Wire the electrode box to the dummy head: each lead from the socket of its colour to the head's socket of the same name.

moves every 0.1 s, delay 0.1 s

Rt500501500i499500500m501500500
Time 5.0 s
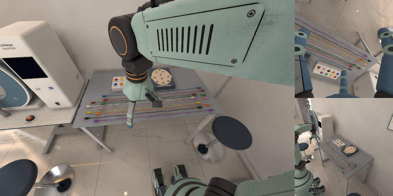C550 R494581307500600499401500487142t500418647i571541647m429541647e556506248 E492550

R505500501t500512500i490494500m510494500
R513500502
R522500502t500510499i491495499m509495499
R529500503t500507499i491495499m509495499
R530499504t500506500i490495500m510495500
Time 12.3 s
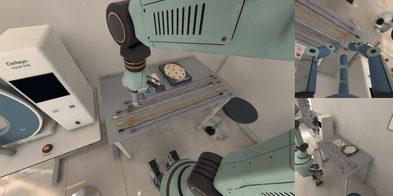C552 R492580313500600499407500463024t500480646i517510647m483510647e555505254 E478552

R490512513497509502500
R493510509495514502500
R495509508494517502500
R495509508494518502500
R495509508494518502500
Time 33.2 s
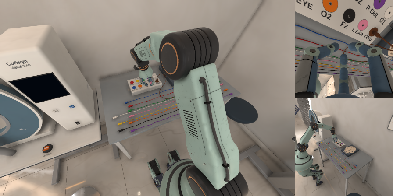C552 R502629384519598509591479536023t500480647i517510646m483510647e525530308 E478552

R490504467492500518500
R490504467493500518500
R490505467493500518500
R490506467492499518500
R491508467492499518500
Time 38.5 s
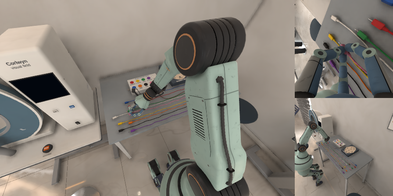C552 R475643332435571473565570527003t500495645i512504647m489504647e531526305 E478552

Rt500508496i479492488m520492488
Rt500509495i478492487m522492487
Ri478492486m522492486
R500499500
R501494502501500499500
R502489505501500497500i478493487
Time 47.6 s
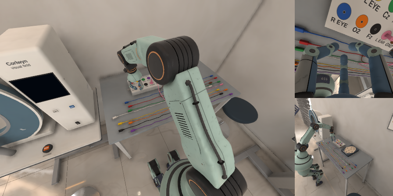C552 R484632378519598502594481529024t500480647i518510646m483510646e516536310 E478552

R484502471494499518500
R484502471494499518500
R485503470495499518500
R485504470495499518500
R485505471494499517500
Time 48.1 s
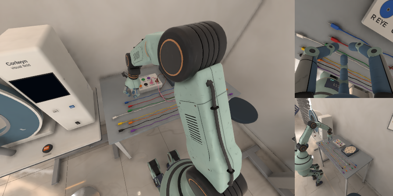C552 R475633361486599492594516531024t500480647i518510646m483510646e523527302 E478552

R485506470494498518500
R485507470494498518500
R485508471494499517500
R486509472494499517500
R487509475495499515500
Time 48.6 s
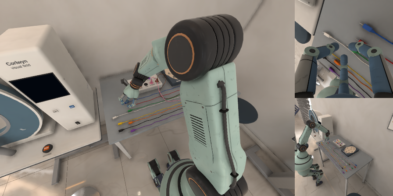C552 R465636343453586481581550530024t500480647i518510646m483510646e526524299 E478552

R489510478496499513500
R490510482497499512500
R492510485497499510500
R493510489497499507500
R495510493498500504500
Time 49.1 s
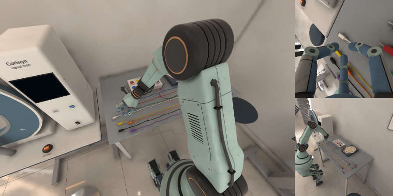C552 R459641333436573475568569527024t500480647i518510646m483510646e525526302 E478552

R497508495
hold
hold
hold
R495502500500498500500
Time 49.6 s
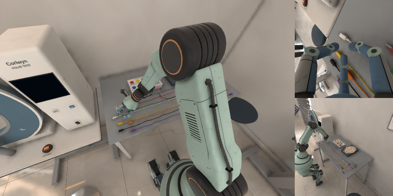C552 R458644331434571474566571526024t500480647i518510646m483510646e524528304 E478552

R489504499500497500500
R483506498500495500500
R480506498500494500500
R481508497500494501500
R484510496500495501500
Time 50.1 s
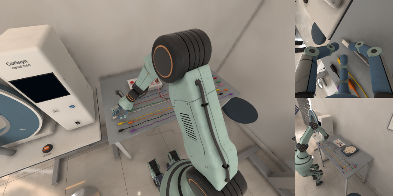C552 R451646330437571469564570530024t500480647i518510646m483510646e520531306 E478552

R490511497500497500500
R496512499
R499510499500499500500
R500507500
R500504500
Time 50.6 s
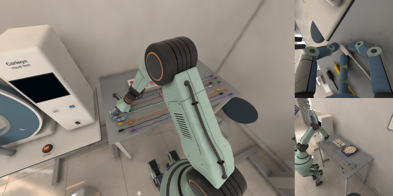C552 R446652329438571465562571534023t500480647i517509646m483509646e515536309 E478552

Ri500502501
Ri500503501m499504502
Ri500504502
Rt500505500i496501501m503502502
Ri496500501m504501501
Rt500505500i495500501m504500501
Rt500505500i495500501m505500501
Rt500505500i495499500m505500500
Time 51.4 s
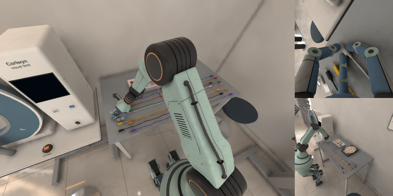C552 R447652329438571466562571534014t500484647i514506646m486505646e515537310 E478552

Rt500505500i500502500m500502500
Rt500505500
Rt500505500m500503500
Rt500503498i494499498m505500498
Rt500507495i487495494m513495494
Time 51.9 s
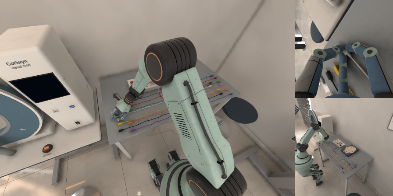C552 R446652329438571466562571534008t500491647i512505646m487505646e515537310 E478552

R500501500t500505496i489496495m511496495
R500497500t500506497i489496495m511496495
R500493500t500506497i488496494m512496494
R500488500i487495493m513495493
R501485501t500505497i485494492m514495492
R502484501t500506497m516494492
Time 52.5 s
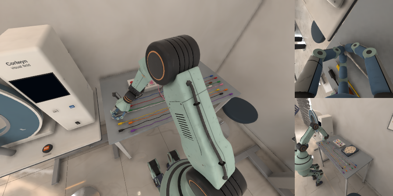C552 R446649329438571466562571534005t500494645i511504646m488504646e516535308 E478552

R503486501t500507496i483493490m517494491
R503488501i482493490m518493490
R502491501t500508496i481493489m519493489
R501495501t500508495i480492488m520493488
Rt500509495i479492487m521492487
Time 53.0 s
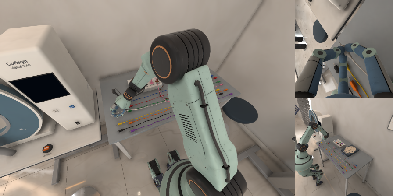C552 R448642329438571466562571534003t500495644i511504646m489504646e518531305 E478552

hold
Rt500508496
R500499500
R501494502501500499500i478492487m521493487
R503487505502500498500
R507482510503500495500i478493487
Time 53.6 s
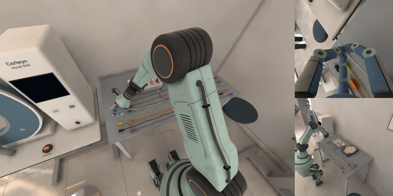C552 R448641330439571466562570534003t500495644i511504646m489504646e519530305 E478552

R511479517504500491500
R517478526506500488500
R522479533508500486500
R524481536509500485500
R525483537508500484500
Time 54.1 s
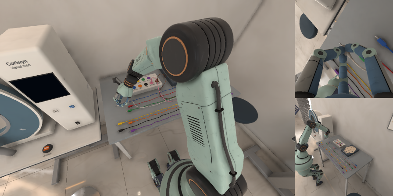C552 R457630343454585475575552541003t500495644i511504646m489504646e523525300 E478552

R526485540508500483500t500507496i478493487m522494487
R527487541509500483500
R526489540509500484500
R526490539509500484500i478494487
R527491539509500484500t500506497
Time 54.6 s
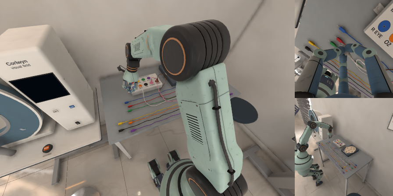C552 R472623365482598490586521547003t500495644i511504646m489504646e524526302 E478552

R527492540509500483500
R527493541509499483500m522495487
R527495541509499483500
R527496540509500483500
R527497540508500484500i477494486
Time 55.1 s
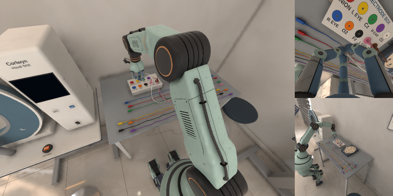C552 R486619386509599505587490549003t500495644i511504646m489505646e521533309 E478552

R527499540508499484500t500505497
R528501541509499483500
R528503541509500483500
R527505540509500483500
R524510537509499484500
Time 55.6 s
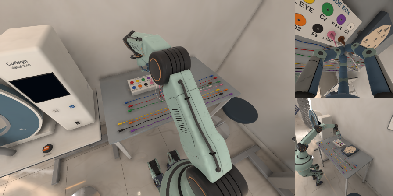C552 R504618411540589521578454543003t500495644i511504646m489505646e518547320 E478552

R521515532508499486500m523495487
R513524521505499490500t500504498i477495486
R505530509502499495500
R501529502501499498500
R500524500m523495486
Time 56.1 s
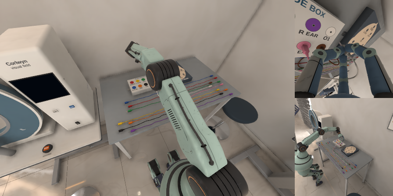C552 R512628423555578530568437539003t500495645i511505646m489505646e515562327 E478552

R500519500i476495486
R500513500
hold
Rt500503498
hold
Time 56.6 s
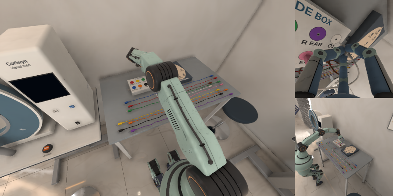C552 R512635423555578530567437539003t500495645i511505646m489505646e514565328 E478552

hold
R499504499t500503499i476495485
R499507499m524495486
R499507499
R499506500
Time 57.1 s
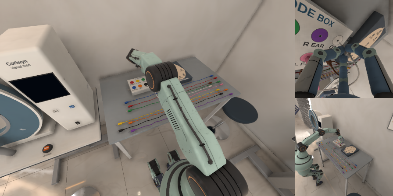C552 R512636423555578530567437539003t500495645i511505646m489505646e514565328 E478552

R500506500500500501500
R500506500
R500505500
R500506500
R500507500
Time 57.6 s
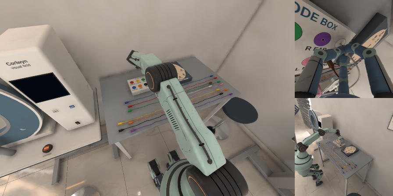C552 R511640423555578530568437538003t500495645i511505646m489505646e514566329 E478552

R500508500m524495485
R500507500
R501508500t500502499i475494485
R501508500
hold
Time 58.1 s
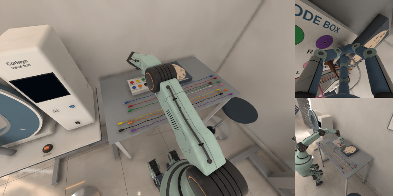C552 R511642423555578531568437538003t500496644i511506646m489506646e514567329 E478552

hold
hold
hold
R501505500
R501506500
R501506500
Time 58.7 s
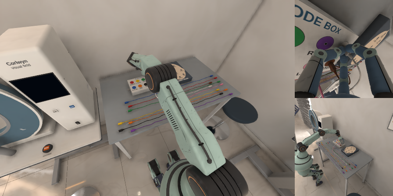C552 R511642423555578531568437538003t500496644i511506646m489506646e514567329 E478552

hold
R501506500
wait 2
R501502500
R501498500
R501498500
hold
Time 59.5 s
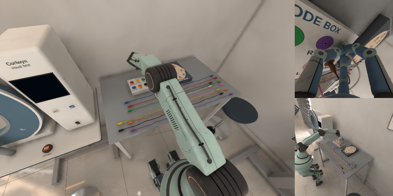C552 R511642422555578530568437539003t500496644i511506646m489506646e514567329 E478552

R500499500
hold
Ri482493489m519495490
Rt500501500i493498497m507499497
Rt500499500i501501500m499501500
Rt500497500i502502500m497502500
Rt500495500i504503500m496503500
Rt500487501i507505500m493505500
Ri506505500m495504500
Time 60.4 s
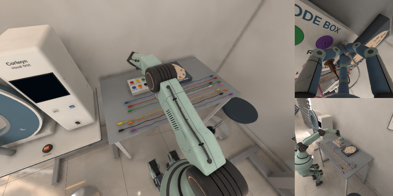C552 R511642422555578530568438539008t500493645i513506646m486506646e514567329 E478552

Rt500492501i502502500m499502500
Rt500495501
R500499500t500495502m501500501
R499497500t500495502
R498495499t500495502
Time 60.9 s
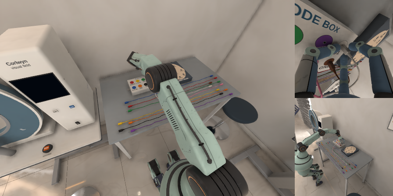C552 R511642422555578530568438539022t500483645i518510646m483510646e514567329 E478552

R496493498t500496502
R495489495t500499501
R493485491499500501500t500501500
R491483483497501505500t500502499
R489481475496501509500t500502499
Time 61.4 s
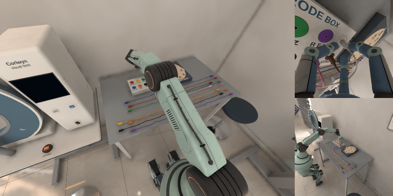C552 R509636420554579530568438539026t500478647i518510646m482510647e514563327 E478552

R489482465494501513500
R490484458493502515500
R491487453492502517500
R491491452491501517500
R492494452491502517500
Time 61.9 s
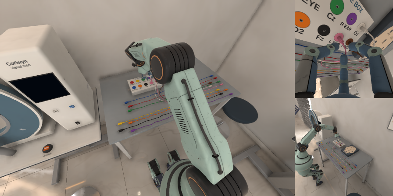C552 R504629403537590521580457542024t500480647i518510646m483510647e519541315 E478552

R493496451492502517500
R493497451492502517500
R493499450491501517500
R494501451491501517500
R494502451491502517500
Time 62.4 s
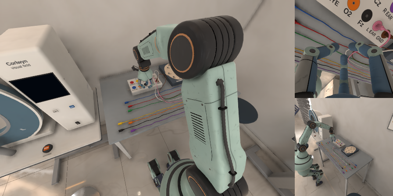C552 R498626373505600505589493544024t500480647i518510646m483510647e528523300 E478552

R494504451492502517500
R494505450492501517500
R495506451491501517500
R495508451491501517500
R495510451492501517500
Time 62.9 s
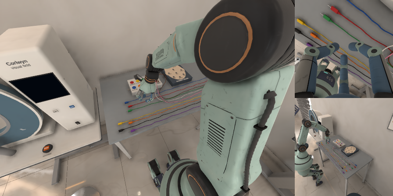C552 R494628346474596491587527540024t500480647i518510646m483510647e536514288 E478552

R495512451492501517500
R495514454492501516500
R495516458492501515500
R496517464493501513500
R497516470494501511500
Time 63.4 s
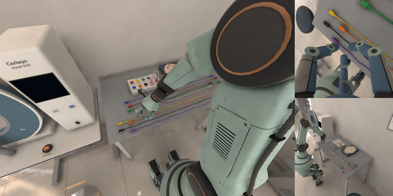C552 R491634320447582479576557532024t500480647i518510646m483510647e539512284 E478552

R497516477495500509500
R497516484497500507500
R498514491498500504500
R499512495499500502500
R499507497499500501500
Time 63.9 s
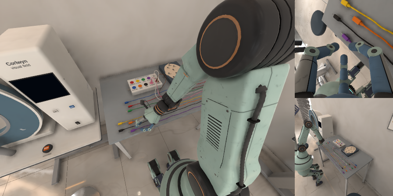C552 R489642309435571474566570527024t500480647i518510646m483510647e538517293 E478552

R500502499
hold
hold
R495502500
R490504500
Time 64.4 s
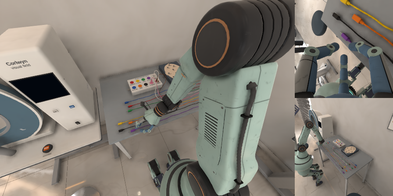C552 R489644308434571474566571526024t500480647i518510646m483510647e537518295 E478552

R485506499
R482507499
R483508498
R486510497
R491511498
